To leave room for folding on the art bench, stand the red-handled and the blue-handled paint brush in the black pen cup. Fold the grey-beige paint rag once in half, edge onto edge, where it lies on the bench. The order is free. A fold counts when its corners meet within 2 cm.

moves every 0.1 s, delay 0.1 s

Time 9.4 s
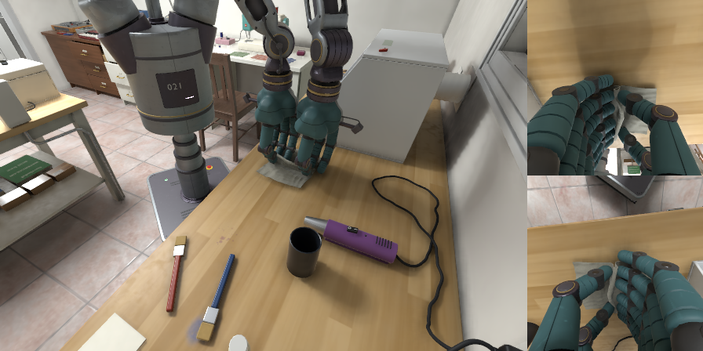C540 R511624426502600499553500585004t500480732i537517735m500512735r463511735e437451434 L538624409498600501447500415003t500520731i537485734m500488734r463488735e511447470

Rt500504500i500495500m500494500 Lt500495500i500505500m500505500r500505500
Rt500500499i500494500m500498499 Lt500499500m500506500r500504500
Lt500500499i500505500m500502499
R498501500i500494500 Li500505500
Rt500504499i500499499m500496499r500498499 L499501501t500494498i500500499m500504498r500501499
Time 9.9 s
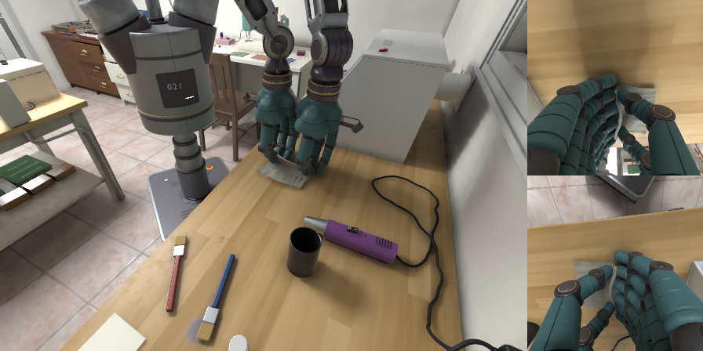C540 R511624426502600499553500585001t500481732i537509735m500510735r463505735e437451434 L538624410498600501447500415001t500519733i537492735m500490736r463495735e511447470

Rt500509497i500498498m500494498r500496498 L499500501t500490497i500501499m500507498r500503499
Rt500513495i500497497m500492497r500494497 L499500501500500500500t500486495i500503498m500509497r500505498
R498501501t500513495m500491497r500494498 Lt500485494m500510496r500505497
Lr500504498
Rr500498499
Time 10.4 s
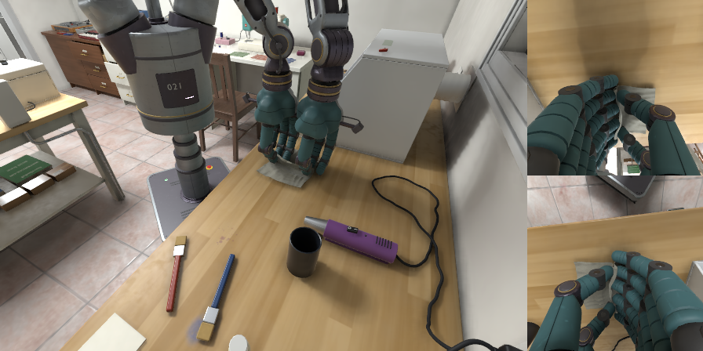C540 R511624426502600499553500585000t500483731i537505732m500510735r463500733e437451434 L538624409498600501447499415000t500517732i537496733m500489735r463499732e511447470

Ri500499500
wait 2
R498497501 L499495501
R498491501 L499490501
R499483502 L500482501
R499475503 L500475502t500488495
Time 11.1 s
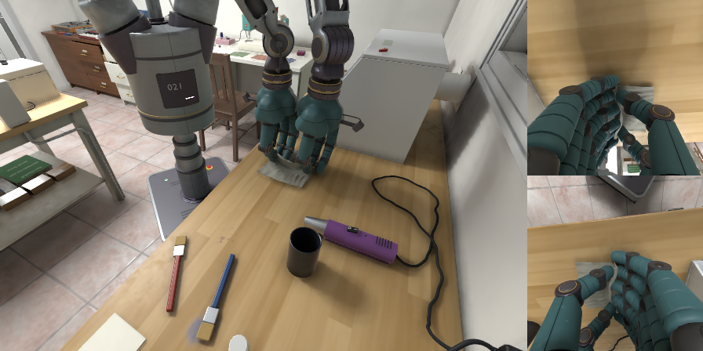C540 R511622426502600499553500585000t500484731i537504732m500511736r463500732e436449434 L538621410498600501447499415000t500516732i537496733m500488736r463500732e511444471

R499468505 L501468503
R500465505 L502464504
R502464507 L503463506
R503466509 L504465508
R504470510500500501500 L505469508
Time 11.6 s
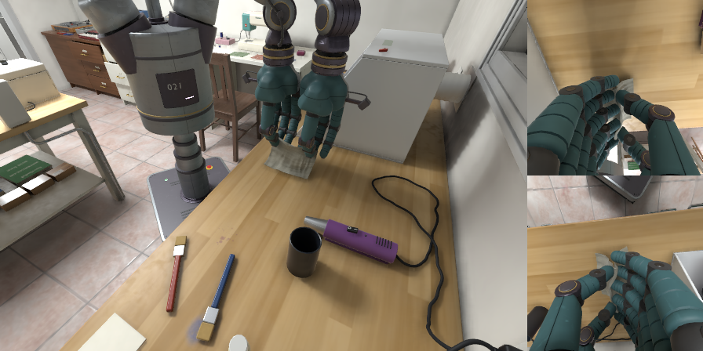C540 R512607428503600499553500585000t500484731i537504732m500511736r463500732e432440436 L539606412498600500447499415000t500516732i537496733m500488736r463500732e509435477

R505475510 L505474509
R504483510 L505482509e505495510
R503488508 L504487508
R501493505 L502492505
hold
